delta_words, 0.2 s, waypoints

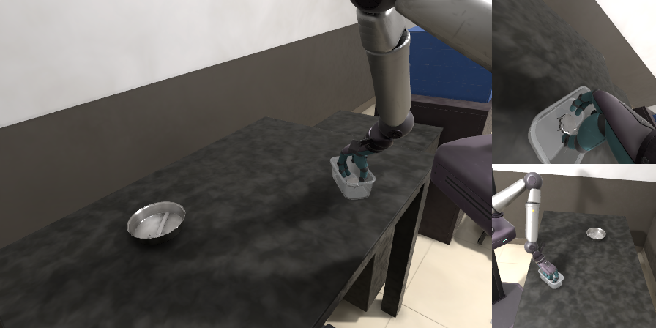R 271 507 790, 6 100 4, -47 0 88, 45, tips 15 16 125, 24 77 125, 6 77 126, -10 41 66, -21 39 59. Camera 537, -5 48 88, 100 9 0

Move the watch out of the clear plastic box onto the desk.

R down 8 tipaway 0 open 1t500499500i500500500m500501500l499500499
